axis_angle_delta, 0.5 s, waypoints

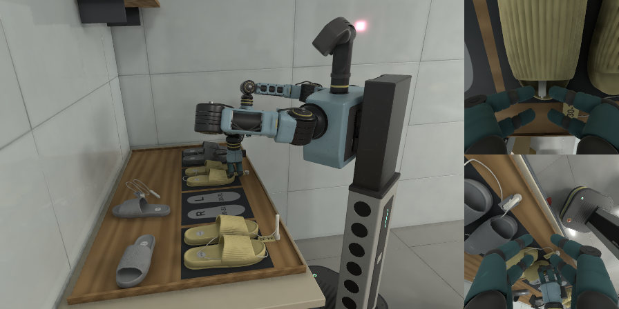R 527 -55 145, -9 24 -97, -94 -34 0, 26, tips 18 -21 131, 19 21 131, -19 21 131, -19 -21 131. L 414 155 22, 0 0 -100, 74 -67 0, 17, tips 19 17 109, 19 -16 109, -19 -16 109, -19 16 109. Base. Camera -381 1054 599, 62 -69 -37, -75 -66 -3

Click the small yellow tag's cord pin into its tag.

right position: 0.0 0.0 0.0; thumb: 0.0 0.0 0.0; index: 0.0 0.0 0.1; middle: 0.0 0.1 0.0; ring: 0.0 -0.1 0.0
left position: 0.0 0.0 0.0; gripper: 0.2; thumb: 0.0 -0.8 0.0; index: 0.0 0.8 0.0; middle: 0.0 0.8 0.0; ring: 0.0 -0.8 0.0
base: 0.0 0.0 0.0
